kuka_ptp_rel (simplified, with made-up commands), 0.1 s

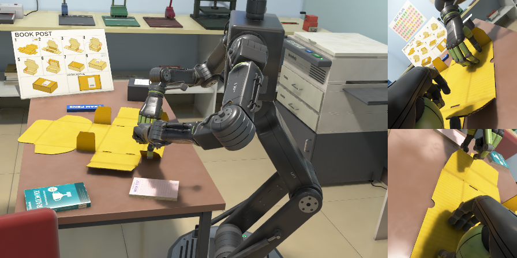R joints 24 31 -49 113 56 -70 -25, 337 -33 17, -3 0 -100, 18 98 0, 44, tips 15 16 124, 21 76 125, 4 75 125, -13 78 122, -28 80 110. L joints 15 73 -53 120 115 -17 -73, 336 174 53, 23 -35 -91, -34 85 -41, 24, tips 15 -20 105, 17 -75 107, 6 -43 74, -10 -40 66, -22 -39 59. Torso joints 432. Base. Camera 139 1577 762, 3 -91 -40, -100 -6 8

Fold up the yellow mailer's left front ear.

R: PTP_REL {A1 0.05, A2 -0.09, A3 -0.05, A4 -0.02, A5 -0.08, A6 -0.06, A7 0.08}
R: GRIP(53.1)
R: SET_middle({middle_x 0.8, middle_y 1.3, middle_z 1.0})
L: PTP_REL {A1 4.03, A2 -0.27, A3 -3.58, A4 1.66, A5 -12.31, A6 -0.01, A7 13.67}
L: GRIP(21.6)
L: SET_thumb({thumb_x -0.9, thumb_y 0.4, thumb_z 0.6})
L: SET_index({index_x 0.0, index_y 1.0, index_z 0.0})
SET_base({forward 0.0, left -0.2, turn_left -0.05})
